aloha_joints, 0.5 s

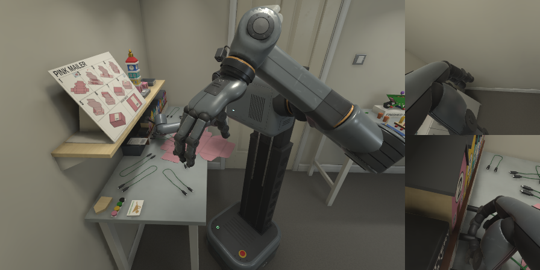R joints -15 18 23 92 -19 -82 127, 295 -657 25, 33 -29 -90, -75 -66 -6, 0, tips 16 35 108, 25 56 111, 6 45 64, -14 43 57. L joints 62 72 -22 117 74 -101 50, 556 240 524, 0 0 -100, -100 0 0, 96, tips 17 13 122, 29 -106 123, 6 -107 125, -18 -107 121. Torso joints 734. Base. Camera 770 508 743, -53 -68 -51, -79 61 0
[1.090, 1.254, -0.385, 2.039, 1.297, -1.758, 0.871, 1.00, 0.017, 0.013, 0.122, 0.029, -0.106, 0.123, 0.006, -0.107, 0.125, -0.018, -0.107, 0.121, -0.256, 0.309, 0.403, 1.612, -0.329, -1.423, 2.224, 0.00, 0.016, 0.035, 0.108, 0.025, 0.056, 0.111, 0.006, 0.045, 0.064, -0.014, 0.043, 0.057, 0.734, 0.000, 0.000, 0.000]

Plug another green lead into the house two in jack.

[1.090, 1.253, -0.386, 2.039, 1.296, -1.758, 0.871, 1.00, 0.017, 0.013, 0.122, 0.029, -0.106, 0.123, 0.006, -0.107, 0.125, -0.018, -0.107, 0.121, -0.259, 0.309, 0.401, 1.615, -0.329, -1.419, 2.222, 0.09, 0.017, 0.030, 0.108, 0.026, 0.064, 0.110, 0.006, 0.044, 0.069, -0.014, 0.042, 0.062, 0.734, 0.000, 0.000, -0.001]
